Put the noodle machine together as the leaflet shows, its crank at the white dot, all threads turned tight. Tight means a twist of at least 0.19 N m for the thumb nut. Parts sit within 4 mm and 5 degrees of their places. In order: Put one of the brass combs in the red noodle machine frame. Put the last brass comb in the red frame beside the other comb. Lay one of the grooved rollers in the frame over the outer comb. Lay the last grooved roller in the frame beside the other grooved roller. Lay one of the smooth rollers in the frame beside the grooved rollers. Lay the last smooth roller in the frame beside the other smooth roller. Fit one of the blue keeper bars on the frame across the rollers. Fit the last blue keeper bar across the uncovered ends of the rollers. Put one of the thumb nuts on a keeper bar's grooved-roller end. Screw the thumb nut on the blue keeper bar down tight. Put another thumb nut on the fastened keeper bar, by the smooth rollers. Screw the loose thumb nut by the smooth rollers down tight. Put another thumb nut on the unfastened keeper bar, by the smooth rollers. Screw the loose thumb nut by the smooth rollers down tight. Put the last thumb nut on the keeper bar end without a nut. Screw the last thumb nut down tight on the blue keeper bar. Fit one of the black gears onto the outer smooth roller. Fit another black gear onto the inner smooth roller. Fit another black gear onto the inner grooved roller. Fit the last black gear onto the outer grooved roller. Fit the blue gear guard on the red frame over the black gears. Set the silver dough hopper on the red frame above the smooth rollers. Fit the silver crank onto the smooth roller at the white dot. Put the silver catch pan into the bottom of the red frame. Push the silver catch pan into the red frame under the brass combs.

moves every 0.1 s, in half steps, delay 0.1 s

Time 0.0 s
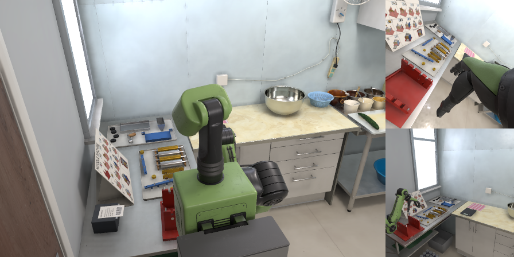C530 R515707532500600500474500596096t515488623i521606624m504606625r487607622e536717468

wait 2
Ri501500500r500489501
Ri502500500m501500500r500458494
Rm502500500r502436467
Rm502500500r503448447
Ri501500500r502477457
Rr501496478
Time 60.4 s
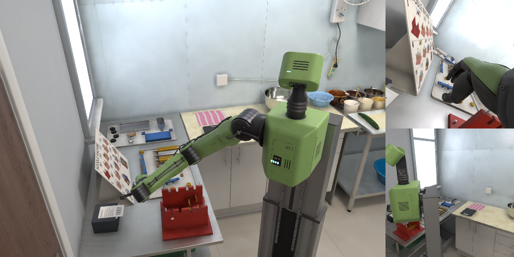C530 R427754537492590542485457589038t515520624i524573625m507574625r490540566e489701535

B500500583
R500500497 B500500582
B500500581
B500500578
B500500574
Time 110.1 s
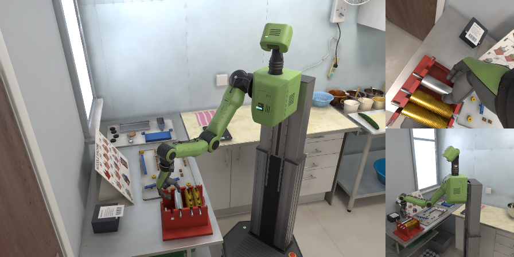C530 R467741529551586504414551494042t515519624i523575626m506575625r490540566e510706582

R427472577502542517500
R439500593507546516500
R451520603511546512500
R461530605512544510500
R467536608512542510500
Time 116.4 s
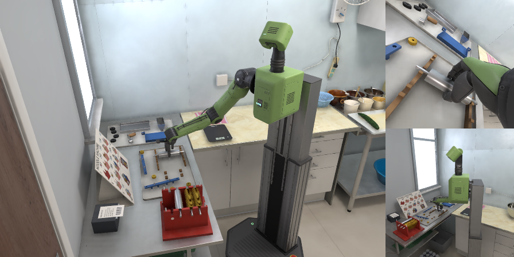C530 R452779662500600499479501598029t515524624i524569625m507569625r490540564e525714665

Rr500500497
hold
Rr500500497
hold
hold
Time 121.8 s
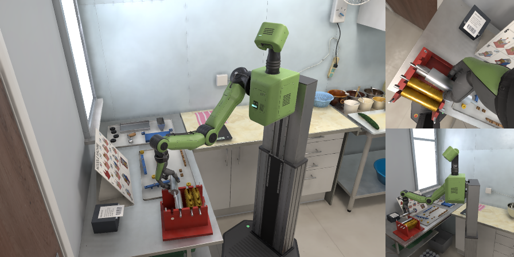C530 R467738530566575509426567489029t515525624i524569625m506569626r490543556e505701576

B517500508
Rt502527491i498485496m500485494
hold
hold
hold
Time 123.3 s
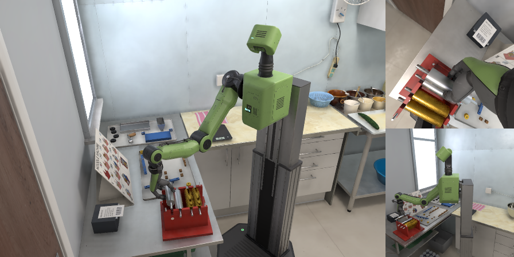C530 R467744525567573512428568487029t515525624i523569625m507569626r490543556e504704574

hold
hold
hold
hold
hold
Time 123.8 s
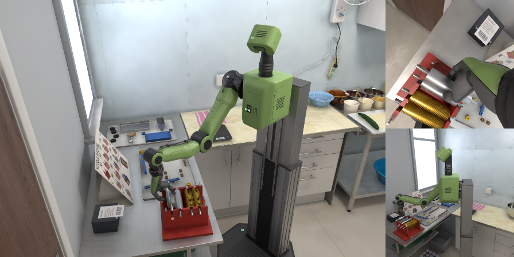C530 R467746525567573512428568488029t515525624i523569625m507569626r490543556e504704574

R500506500500502500500
R500514500
R501520501500502500500
R501522501
R500524500
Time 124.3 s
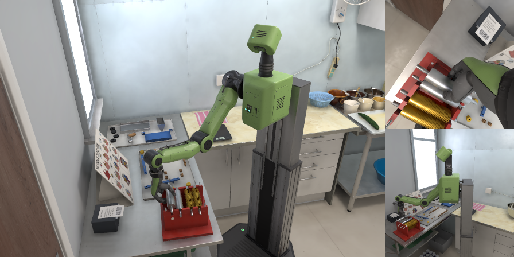C530 R467750526567573512428568489029t515525624i523569625m507569626r490543556e505704575

R499524501
R499524501
R500522500
R501512501
hold
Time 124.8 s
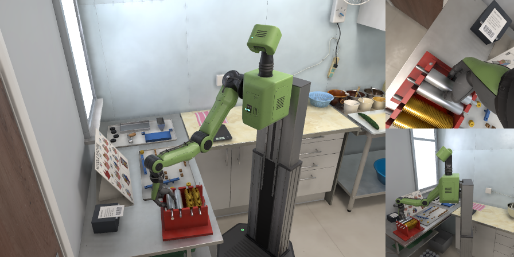C530 R466755525567573511427568489029t514524624i523568625m507568625r490543556e504704575

hold
R501498504
R501486504
R498474504
R497466503
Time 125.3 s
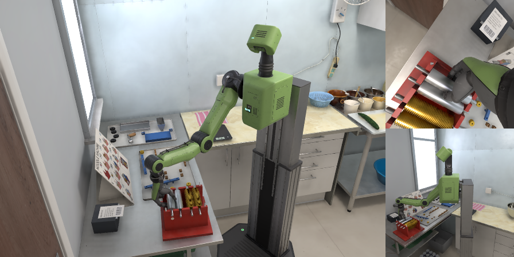C530 R467754525567573512428568489029t515525624i523569625m507569626r490543556e505705575

R500464503
R500466500
R500468500
R500470500
R500480500
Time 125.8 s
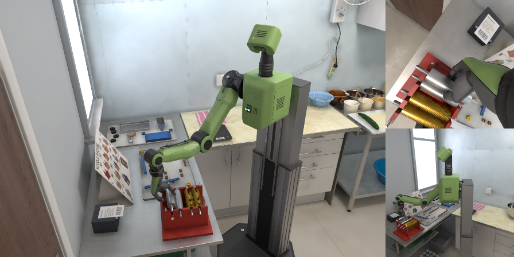C530 R467746526567573511427568489029t515525624i523569625m507569626r490543556e504704574

Rt504527491
hold
hold
R501500499501502499500
R501504499503502497500
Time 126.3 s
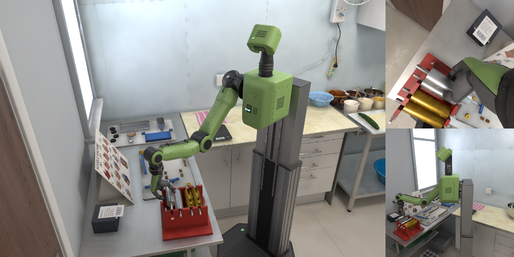C530 R466744526567573511428568489029t515525624i523569625m507569626r490543556e504703574

R500504500
hold
hold
hold
R500506500499500501500
R500516500497498503500
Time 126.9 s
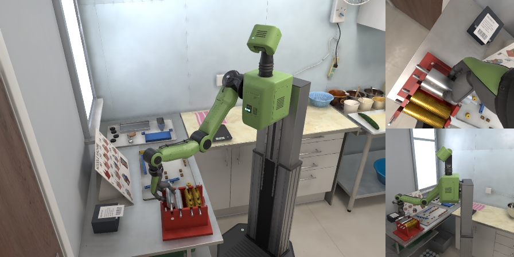C530 R466746525568572512428569490029t515525624i523569625m507569626r490543556e504703574

R500522500
R500522500
R501524501
R501524501
R500524500
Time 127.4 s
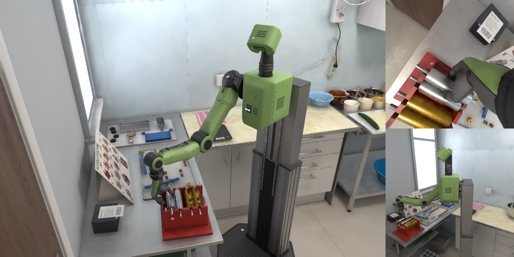C530 R467753525567573512428568489029t516525624i523569625m507569626r490543556e505705575

R499522501
R500512503
hold
hold
R501498504t504529491i499487496
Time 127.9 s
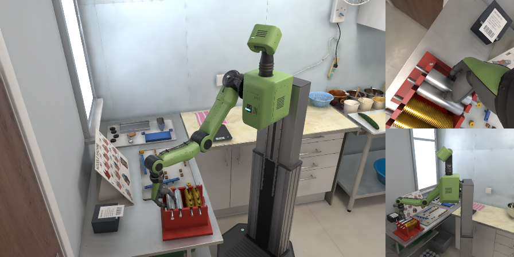C530 R466755525567573512428568489029t515524624i523568625m507568625r490543556e504704574

R501486504
R498476504
R497466503
R499464501
R500464500
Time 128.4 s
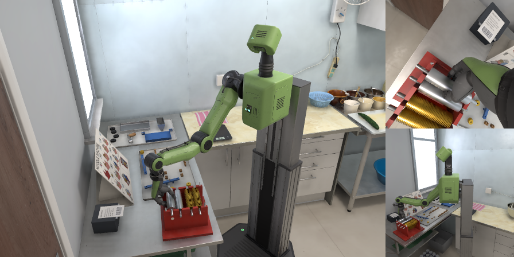C530 R467750525567573512428568489029t516525624i524569625m507569626r490543556e504704575

R500468500
R500470500
R500480500
hold
hold
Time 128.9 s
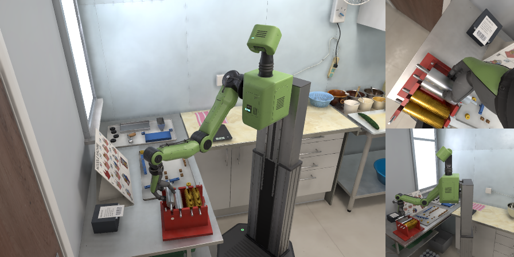C530 R466744526567573511428568489029t516525624i524569625m507569626r490543556e504703574

hold
R503500500
R503504500499498501500
hold
R500500500
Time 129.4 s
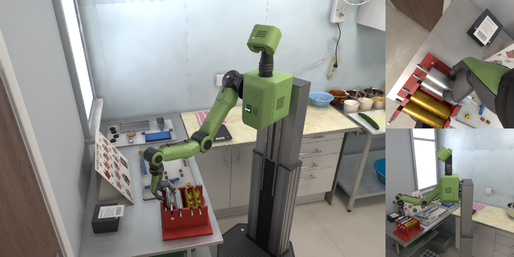C530 R467745526567574512427568488029t516525624i524569625m507569626r490543556e504704574

R500498500
hold
hold
R501506501
R501514501
R501522501
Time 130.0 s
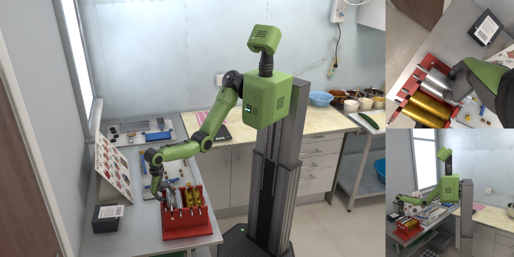C530 R467747526567574512427568488029t516525624i524569625m507569626r490543556e505704575

R500522500
R500524500
R499524501
R499524501
R500522500
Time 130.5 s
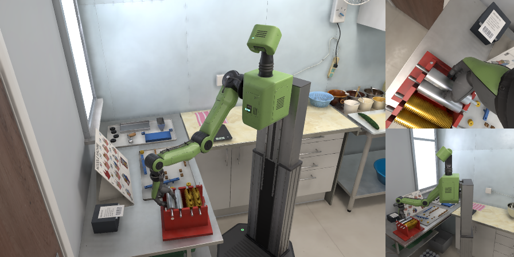C530 R466755526567574512427568488029t516525624i524569625m507569626r490543556e505705575

hold
R503512503
hold
hold
R501500504
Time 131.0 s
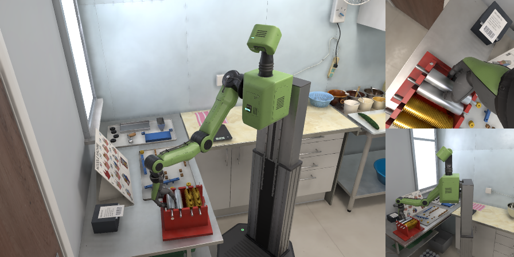C530 R466755525567574512427568488029t514524624i524568625m507569626r490543556e504704575

R501488504
R498476504
R497466503t503527491i498485496m498484493
R499462501
R499464501500498500500
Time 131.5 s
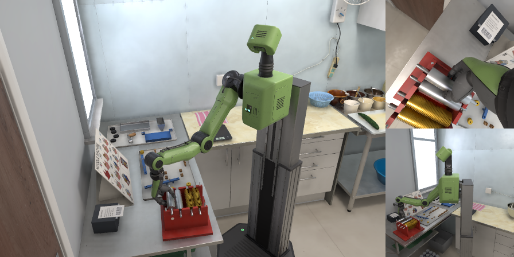C530 R467749526567574512427568488029t516525624i524569625m506569625r490543556e505705575

R500468500
R500472500
R501480499
hold
R501496501
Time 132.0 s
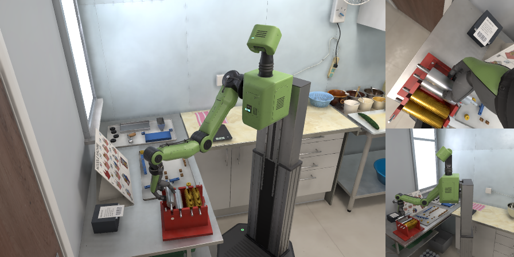C530 R467744526567573512428568487029t516525624i523569625m505569625r490543556e504704574

hold
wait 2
B500500497
B501500492
B501500488
R500496500t501526491 B500500491
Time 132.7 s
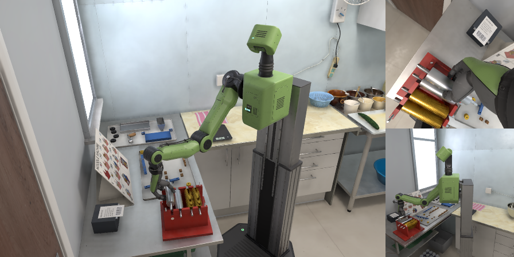C530 R465744527567573511427568488029t516525624i523569625m505569625r490543556e503704576

hold
hold
hold
hold
hold
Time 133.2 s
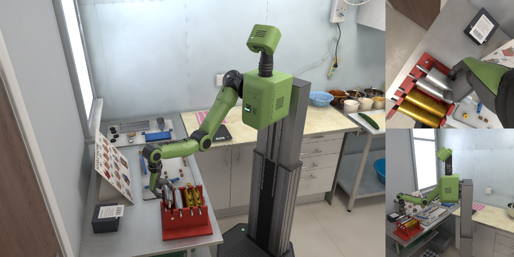C530 R465744529567573511427568489029t515525624i523569625m505569625r490543556e503704576

hold
hold
R507494490497498500500
R512492483497496500500
R510500485497496500500
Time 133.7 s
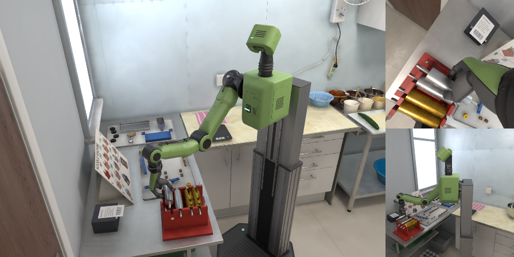C530 R466744527567573511428568487029t515525624i523569625m505569625r490543556e504703575

R505508490
R503508494500498500500
R501500499
hold
hold
